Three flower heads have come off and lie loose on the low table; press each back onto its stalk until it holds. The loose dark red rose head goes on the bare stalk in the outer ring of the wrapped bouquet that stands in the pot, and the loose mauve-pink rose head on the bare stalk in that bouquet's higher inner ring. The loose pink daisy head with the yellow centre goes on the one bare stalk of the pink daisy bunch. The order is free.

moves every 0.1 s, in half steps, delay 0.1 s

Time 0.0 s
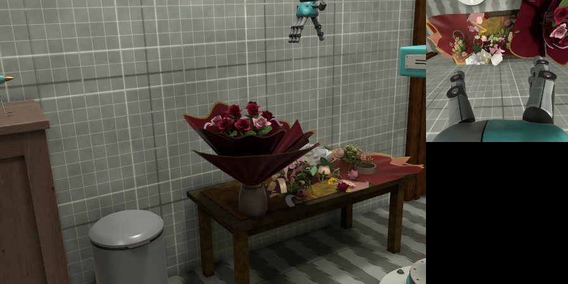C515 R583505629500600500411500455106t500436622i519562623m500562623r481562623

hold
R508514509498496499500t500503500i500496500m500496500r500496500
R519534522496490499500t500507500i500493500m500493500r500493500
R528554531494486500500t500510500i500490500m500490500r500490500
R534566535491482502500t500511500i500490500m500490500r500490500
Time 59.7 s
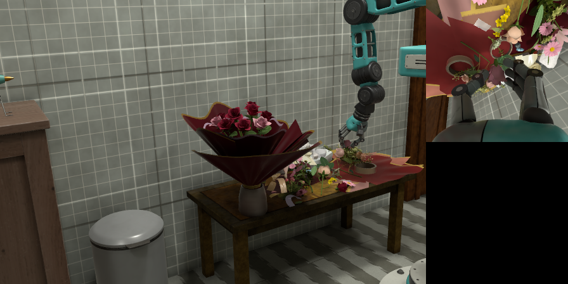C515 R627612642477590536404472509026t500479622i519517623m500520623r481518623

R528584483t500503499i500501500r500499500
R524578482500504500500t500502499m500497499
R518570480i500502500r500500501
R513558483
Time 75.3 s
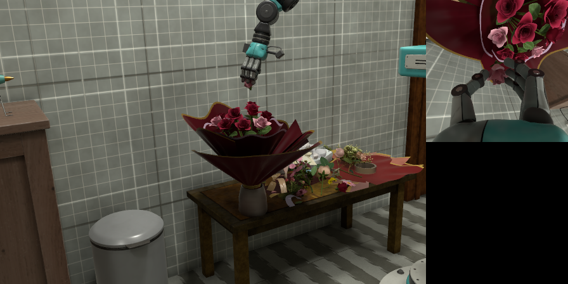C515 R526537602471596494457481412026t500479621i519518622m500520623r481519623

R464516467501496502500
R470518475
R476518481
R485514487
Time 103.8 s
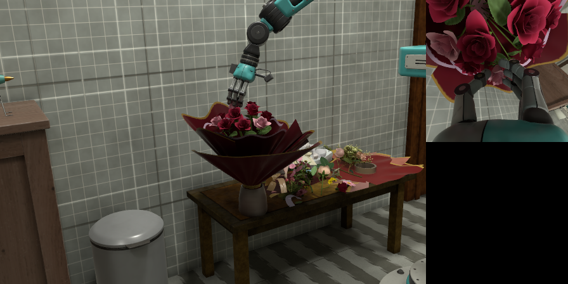C515 R514552582466593489468477408020t500482622i519510621m500517623r481515623

R500486500t500499499i500503500m500501499r500502499
R500488500i500503500m500501499
R500492500t500499500i500503500
R500496500t500499500r500501500
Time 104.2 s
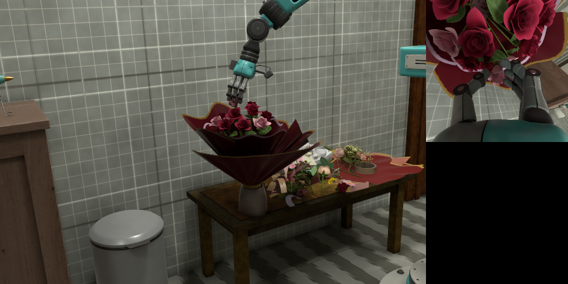C515 R513549582466593489468477408023t500481622i519512621m500519623r481517623

Ri500501500
Ri500499500
Ri500499500r500499500
hold
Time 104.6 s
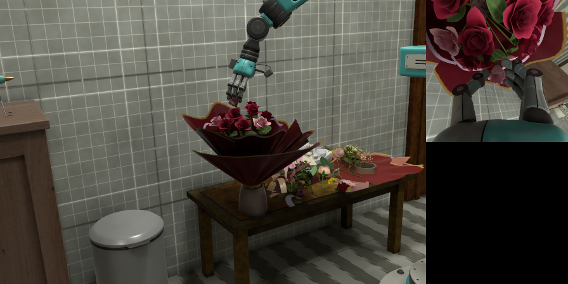C515 R513548582466593489468477408025t500480622i519514621m500520623r481518623

Rt500501500
hold
Rm500499500
Rt500502500
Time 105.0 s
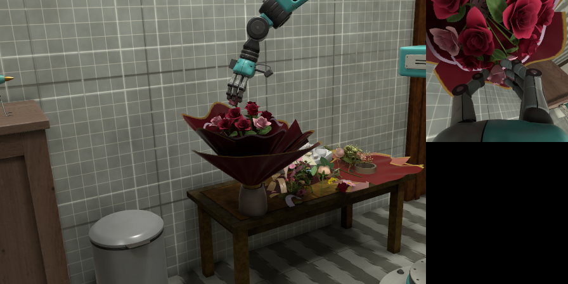C515 R513548582466593489468477408025t500479622i519513621m500520623r481518623

hold
hold
Rr500498500
Rt500503499m500498500
hold
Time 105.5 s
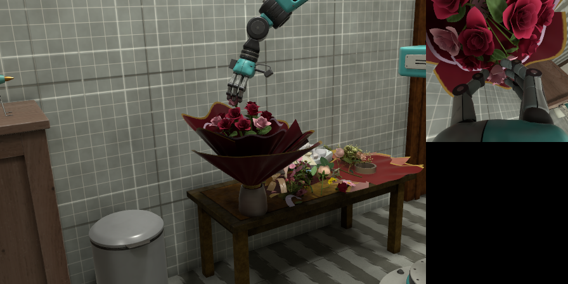C515 R514548582466593489468477408026t500479622i519513621m500520623r481518623

hold
Rt500503499
R500500500501500502500r500497499
R501502498504500507500t500503499m500497500
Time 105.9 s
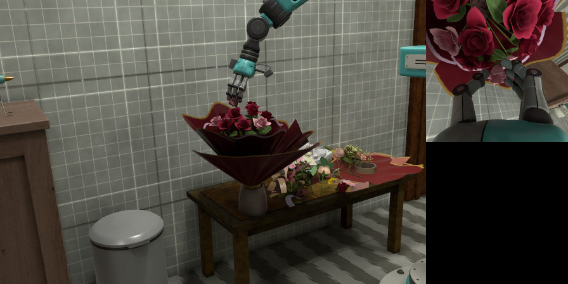C515 R513548583465593489468477408025t500480622i519513621m500520623r481519623

R503504497509500511500t500504499
R503504497511500512500r500496499
R502508499511500512500
R502512501511500512500m500497499
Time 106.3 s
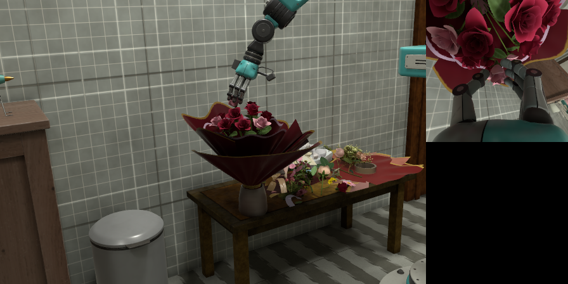C515 R514549582458591495470481407025t500480622i519513621m500520624r481518623

R501512498507500510500
R498510499m500496499
R498510501t500505499r500496499
R498506501
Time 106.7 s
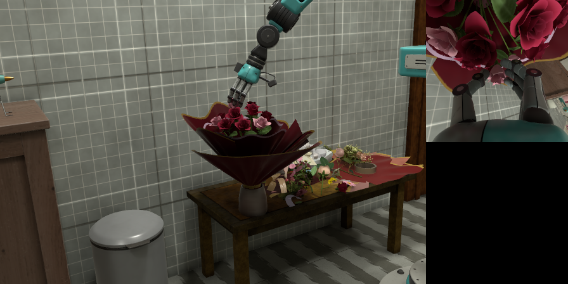C515 R514552582453588499471483406025t500480622i519513621m500520623r481518623

hold
Rm500496499
hold
Rm500496498
Rr500495498
hold
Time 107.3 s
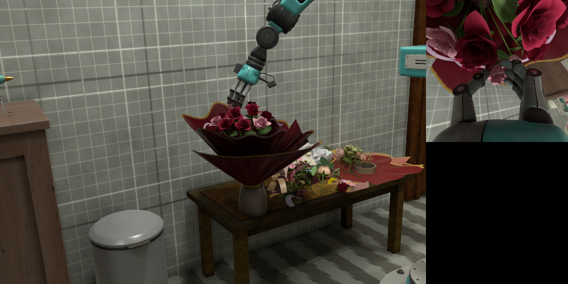C515 R513552582453588499471483406024t500480622i519513621m500519623r481518623

Rt500505498
Rt500506498
Rr500496499
hold
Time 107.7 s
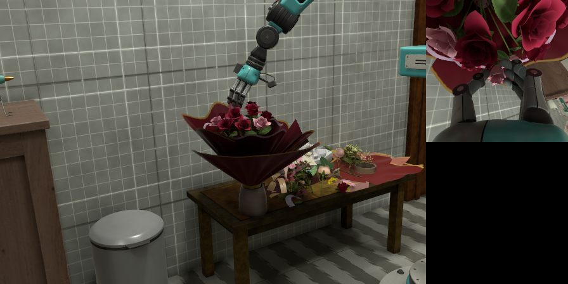C515 R513552582453588499471483406024t500480622i519513621m500519622r481517623

R500502500
R502506499
R502506499
R502506499m500497499
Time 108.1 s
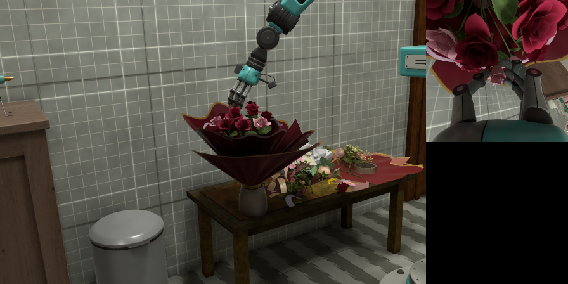C515 R514553582453588499471483406023t500480622i519513621m500519622r481517623

Rm500497500
R500504500
hold
R500502500
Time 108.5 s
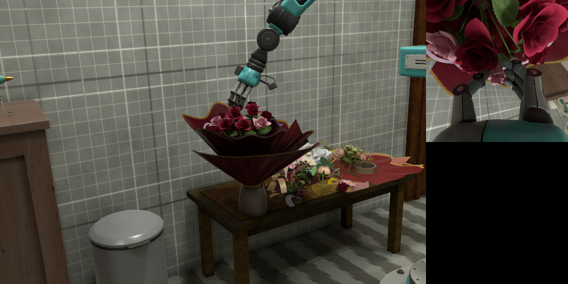C515 R514554582453588499471483406023t500481622i519513621m500519623r481517623

Rr500496500
hold
hold
hold
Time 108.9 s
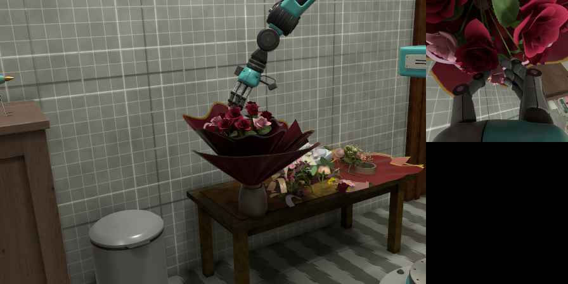C515 R514554582453588499471483406023t500481622i519513621m500519623r481517623

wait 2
Rr500497498
Rt500505499
R500502500m500496499
hold
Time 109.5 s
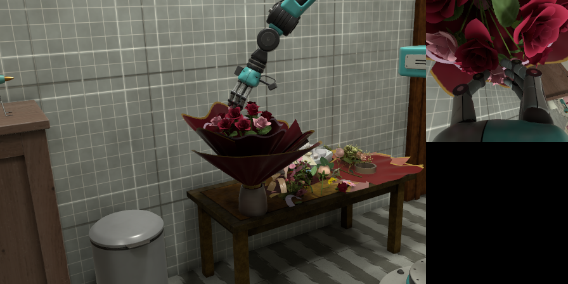C515 R514554582453588499471483406023t500481622i519513621m500519623r481517623

R501502498
R501502498
hold
R500502500
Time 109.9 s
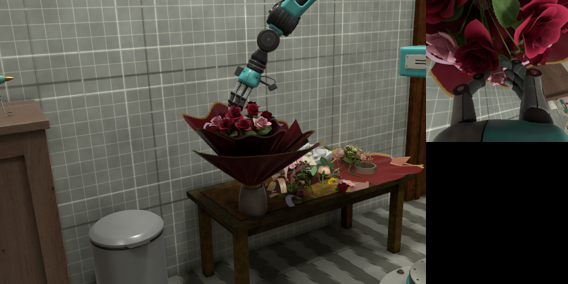C515 R514555582453588499471483406023t500481622i519513621m500519623r481517623

hold
R500502500
hold
hold
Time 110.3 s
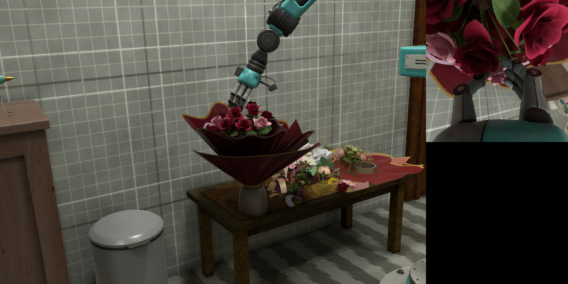C515 R514555582453588499471483406023t500481622i519513621m500519623r481518623

hold
hold
hold
hold
Rt500504499m500496498r500496499
Rr500496500
R500502500
Rm500496499
R500504500
hold
hold
Rr500496499
R502504501
Rt500503499
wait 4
Rm500496500
Rr500496498
hold
Rt500501499i500502500m500498499r500498498
Rt500497499i500508501m500502499r500502499
Rt500496500i500509502m500503500r500504500
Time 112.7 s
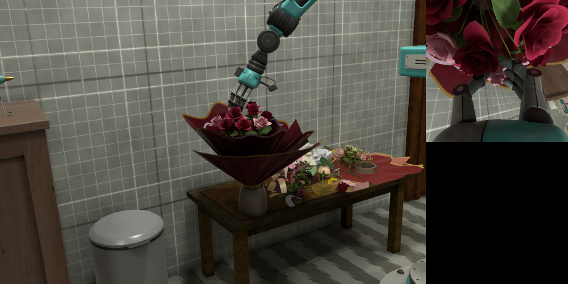C515 R514555582453588499471483406024t500480622i519513621m500519623r481517622

Rt500496500m500504500r500504500
Ri500505501m500504500r500504500
Rr500503500
Rm500501500
Rr500501501
